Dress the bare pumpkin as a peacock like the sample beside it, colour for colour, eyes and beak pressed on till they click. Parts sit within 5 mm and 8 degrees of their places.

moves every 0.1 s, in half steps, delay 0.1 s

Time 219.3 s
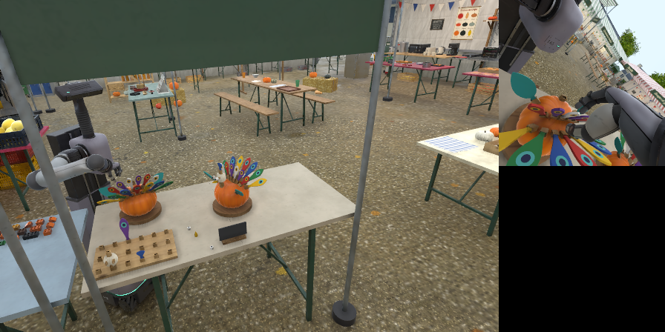C525 R324660570496597522518479596029t513519604i520560606m506560605r491534555e254641539

R529492476483558546500
R528492470484558544500
R526492467483560541500
R525492461482562540500
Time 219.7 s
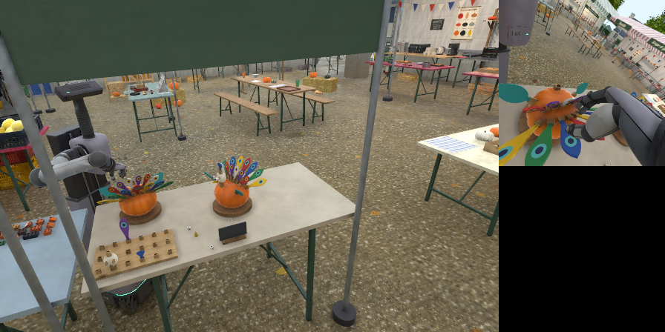C525 R328659566478596518550495587029t513519604i520560606m506560605r491534555e257638539

R522496457479564537500
R521504452479564534500e511486505
R520514446476564530500e510492504
R520526439478566527500
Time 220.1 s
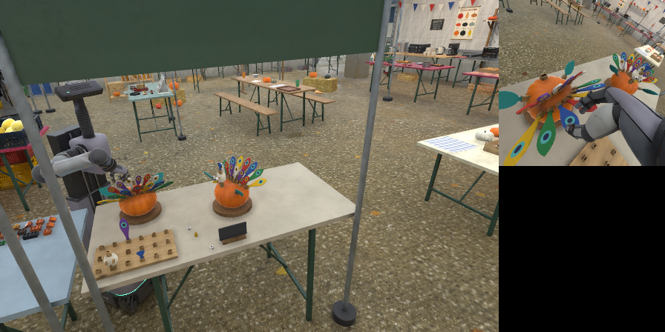C525 R331658558463591519577518561029t513519604i520560606m506560605r491534555e260634540

R518538434476568523500
R515548427476568520500
R514560421473568516500
R513566416474570512500
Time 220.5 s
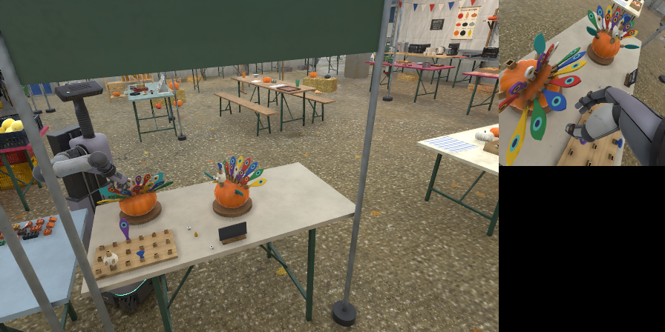C525 R335665545458587524590539518029t513519604i520560606m506560605r491534555e261634541

R510568409472570506500
R506564404470570502500e487518494
R504558401469568497500
R503552398469568492500
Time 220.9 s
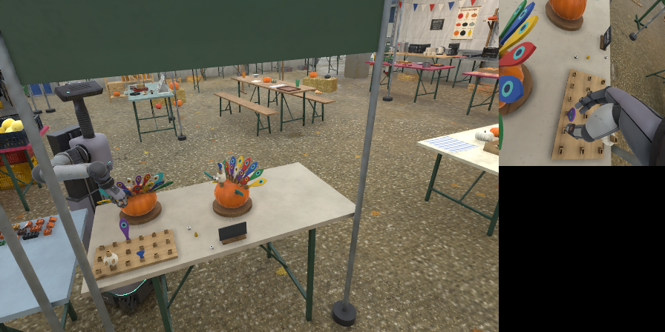C525 R336676531463589526588543478029t513519604i520560606m506560605r491534555e260635540

R501544394470568488500
R500538391468566487500
R498532390466566483500
R498528390467564481500
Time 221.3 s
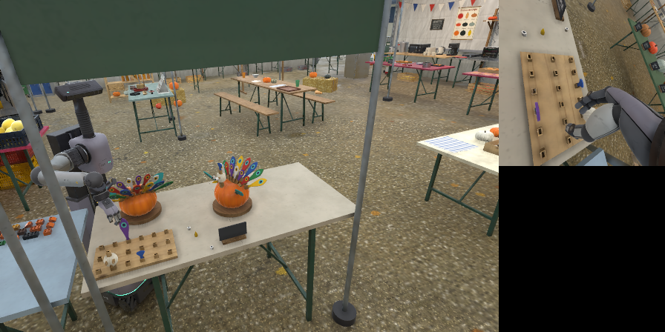C525 R337685512478595522572531438029t513519604i520560606m506560605r491534555e258637539

R499524397468558480500
R498524409471552482500e512516500
R498534428476540485500
R498546447483530489500
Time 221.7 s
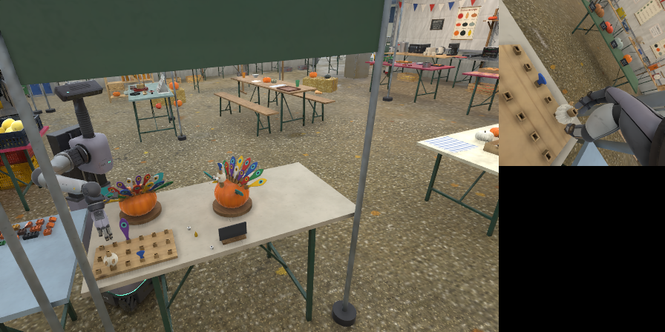C525 R338690491496600507544508410029t513519604i520560606m506560605r491534555e260640539

R499548468488518493500
R500540486493510496500
R499524497
hold
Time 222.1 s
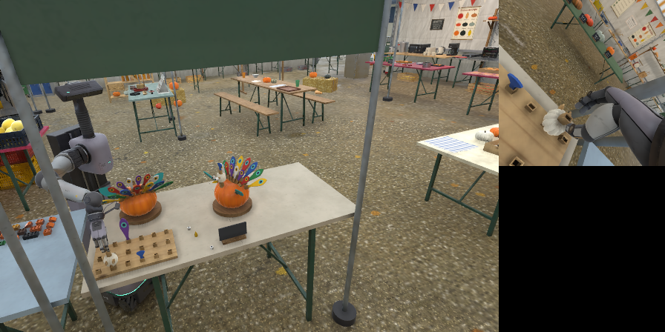C525 R338698485500600501534501406029t513519604i520560606m506560605r491534555e262642540

hold
hold
R500512504
R501524503497498501500
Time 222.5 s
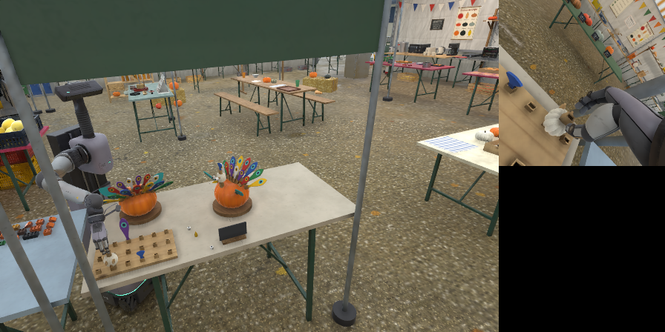C525 R338700485500600500533500406029t513519604i520560606m506560605r491534555e262643540

R501532503
R501530503
hold
R498508503
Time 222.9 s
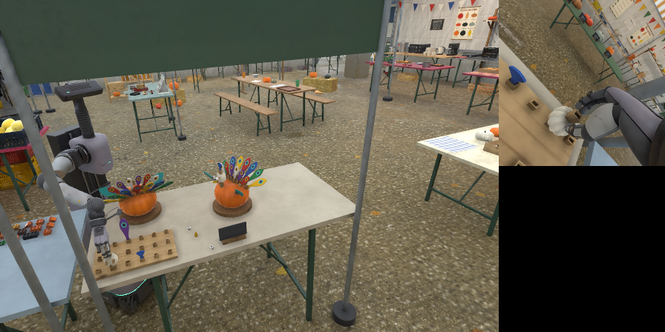C525 R338705485500600499534499406029t513519604i520560606m506560605r491534555e263644540

hold
hold
hold
Rt500504500i500494499m500496500
Rt500505500
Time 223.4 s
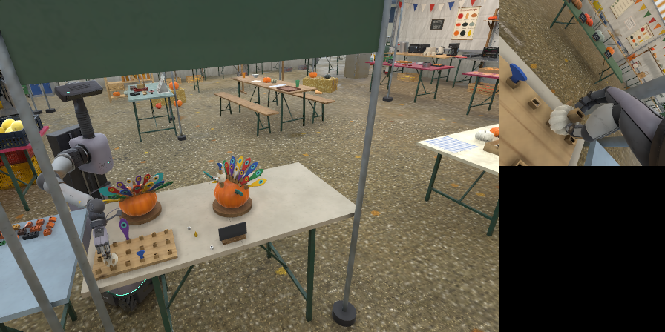C525 R338705485500600499534499406027t513519604i520559605m506559605r491534555e263644540

Rt500505500i500494500m500496500
Rt500504500i500496500m500496500
Rt500504500i500496500m500496500
Rt500504500i500495500m500496500
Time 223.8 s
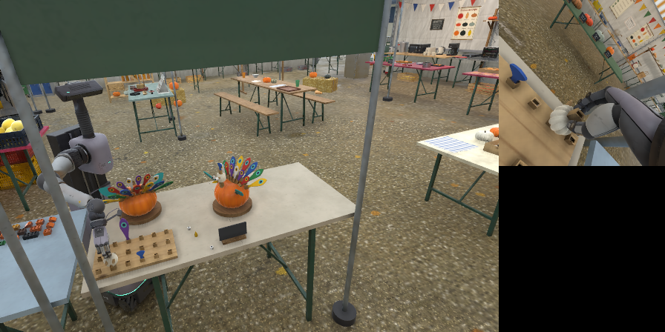C525 R338705485500600499534499406015t513525604i520552605m506553605r491534555e263644540

Rt500504500i500496500m500495500
Rt500504500i500495500m500495500
Rt500499500i500500499m500495500
Rt500504499i500499500m499500500
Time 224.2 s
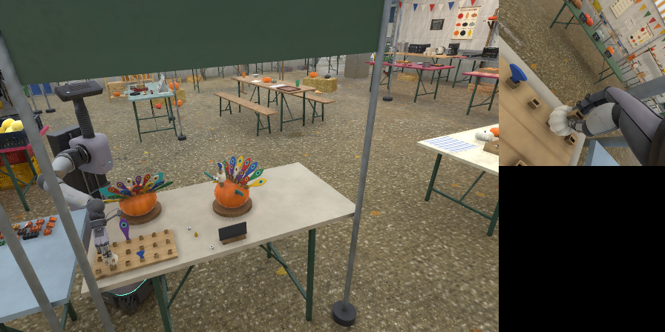C525 R338705485500600499534499406010t513527605i520549605m506549606r491534555e263644540

Rt501509497i499497499m499499498r500500499
Rt501513496i499495499m499497498r500500497
R501496503t501510497i499495498m500496498
R501482503i499494498m500495498r500500498
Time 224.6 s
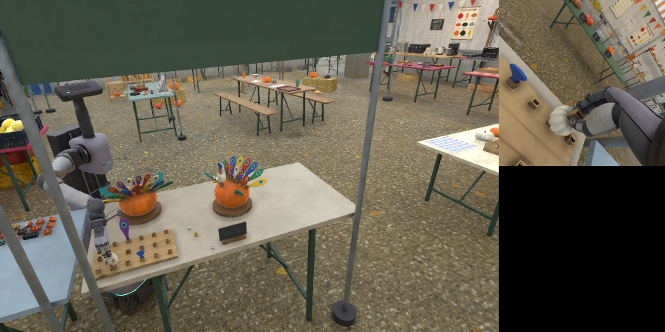C525 R338705485500600499534499406008t513529604i520549605m505549605r491534553e263644540

R501462503r500500498
R502434508502498501500r500500498
R503414521503492502500r500500498e487476499
R509402546509478508500e486472500
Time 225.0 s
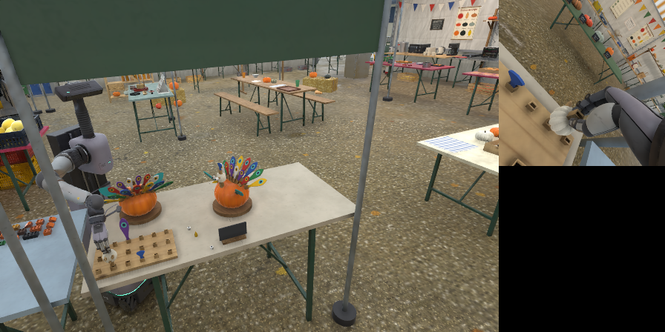C525 R338699486500600500535500406007t513529604i520549605m505549605r491534551e262642540

R514400571513464513500r500501498e490472501
R521398594517452518500
R524400608519444519500
R526400616520438520500r500501498
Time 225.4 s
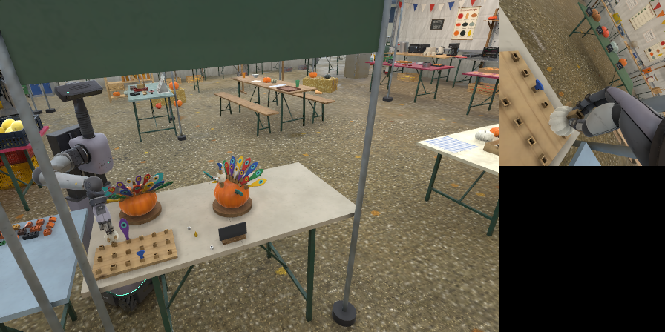C525 R341679500489599508557512419007t513529604i520548605m505549605r491535548e260636540

R524402619520436520500
R522402623520434520500
R519402623519432519500e538466519
R516404624520430517500
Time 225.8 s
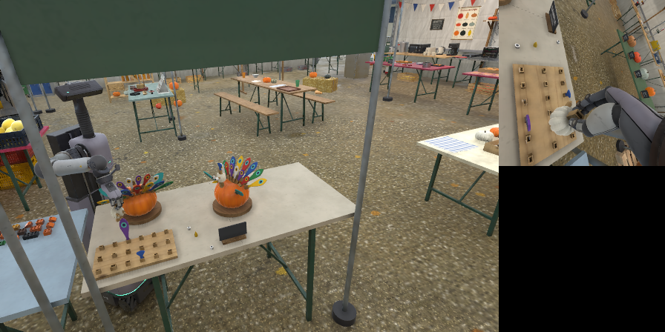C525 R344665518476596512579527445007t513529604i520548605m505549605r491536547e263630542

R513408622519428515500
R508414619519426512500
R503422618518426509500
R498430615517426506500
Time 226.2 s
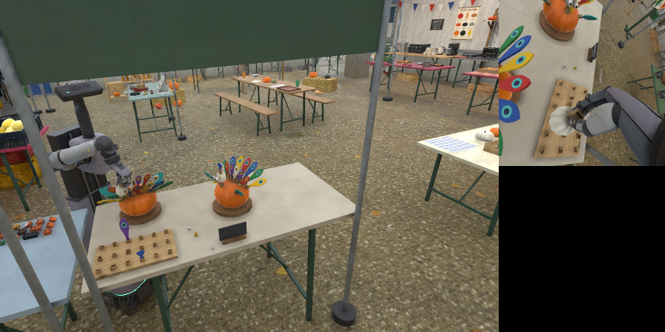C525 R346649539463593509592538486007t513529604i520548605m505549605r491536547e270624546

R494438610517426503500e530486519
R490448605517426499500
R485458602515426498500
R483466598517426496500
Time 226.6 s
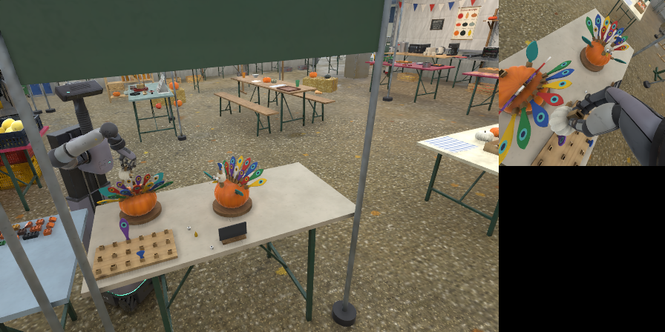C525 R345638559460592499585538536007t513529604i520548605m505549605r491536547e276620550

R480474596515426495500
R476484594516426494500
R474494590517426492500e512514500
R470504585518426490500e508522495
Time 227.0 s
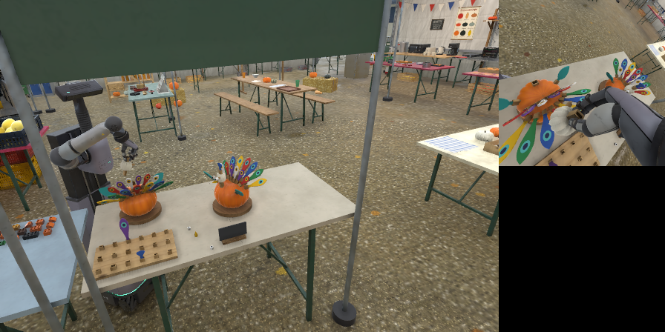C525 R341635575466594490561530573007t513529604i520548605m505549605r491536547e279620551

R466512580516428489500e509526494
R464520576516428489500
R462524575517428487500
R460530574520428487500
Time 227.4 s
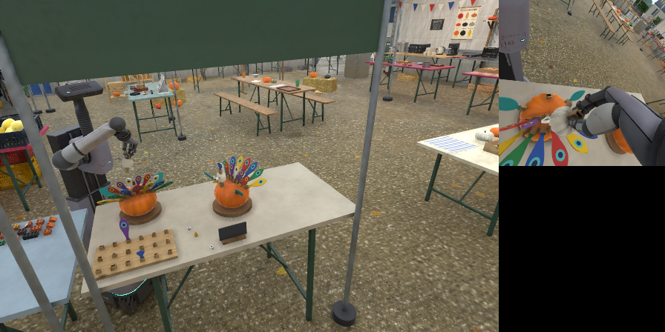C525 R336638587477596487530520593007t513529604i520548605m505549605r491536547e280624550

R460534574520428487500
R458540570519428486500e513538494
R460542567519430486500
R462544561517436487500
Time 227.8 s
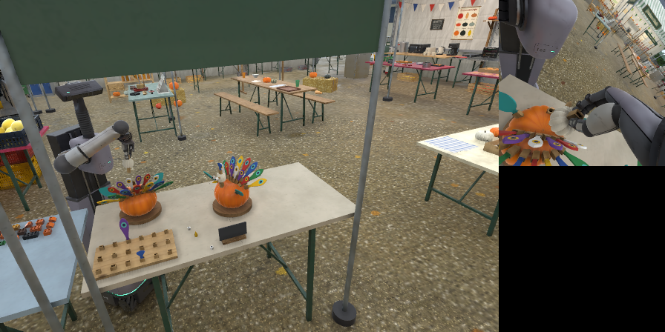C525 R329645601492599492483506598007t513529604i520548605m505549605r491536547e282631549

R466544554516444489500t500509498i499494498m500497499r500501500
R472550541513456491500
R479556529509468494500
R488552519505482496500
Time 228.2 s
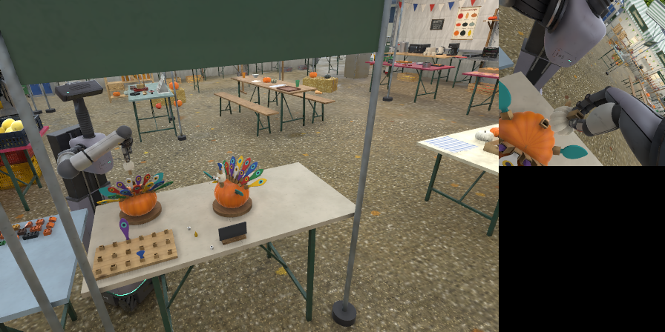C525 R324654608499600499455501589008t512529605i520548605m505549605r491537547e283636548

R494542510
R497528505501496498500
R500518504
hold
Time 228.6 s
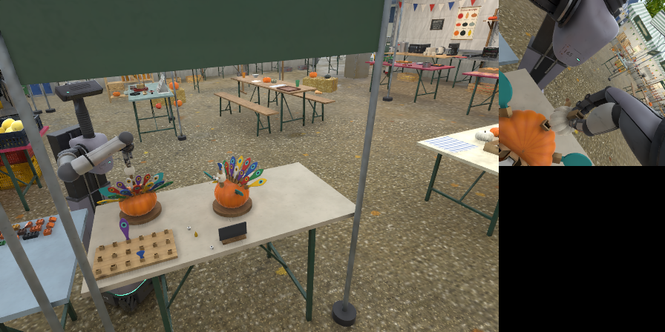C525 R324660609500600500451500587008t512529605i520548605m505549605r491537547e283639548

R501504503
hold
hold
hold
hold
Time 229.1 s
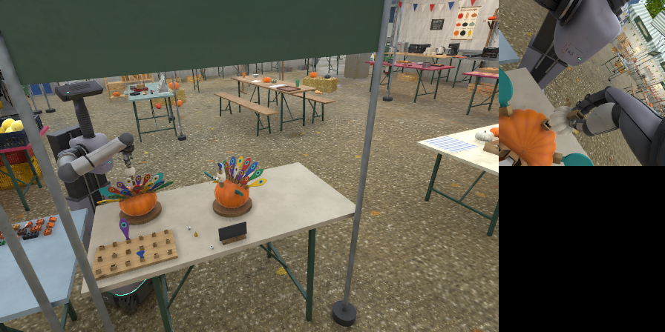C525 R324661609500600500451500587008t512529605i520548605m505549605r491537547e282639548

R498502503500504500500
R497508505498506499500
R497512505498508499500
R498512503499506497500t502509497m500496498
R498512503e497510498
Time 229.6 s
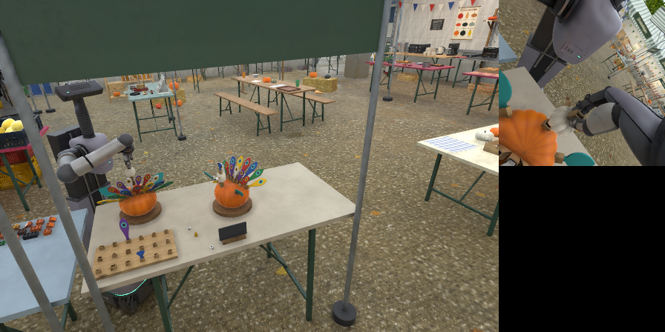C525 R323663610501600500455501589008t512529605i520548605m506549605r491537547e281640547

R499512502e498516496
R501514503e501514498
R501514503
R500514504
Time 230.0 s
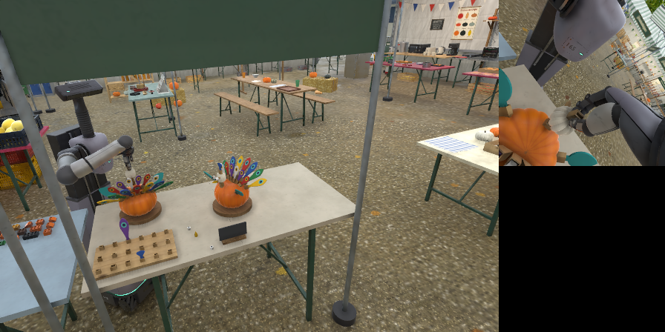C525 R323666610502600500455501589007t512529605i520548605m506549605r491537547e281642546

R498512503
R499512502
R501512503
R501512503
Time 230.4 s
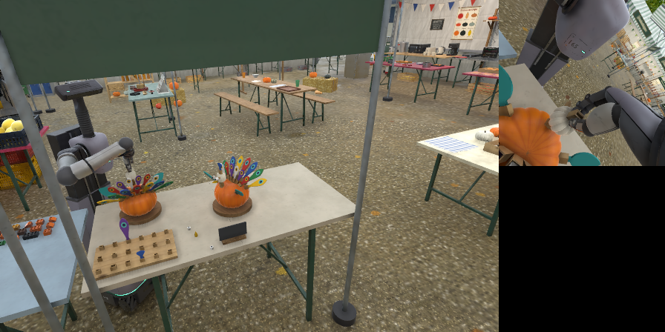C525 R323668610502600500455501589007t512529605i520548605m506549605r491537547e281643546

R501512503
R499508502
hold
hold
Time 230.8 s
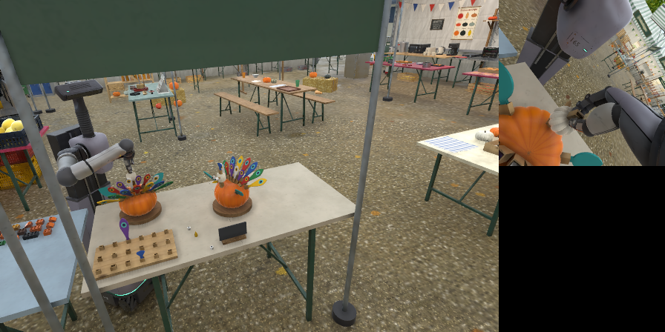C525 R323669610502600500455501589007t512529604i520548605m506549605r491537547e280643546

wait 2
Rt501506498i499497498m500498499
R501498503t500501500i500499500m500499500
Rt500499500i500501500m500501500
R501496503t500498500i500502500m500503500
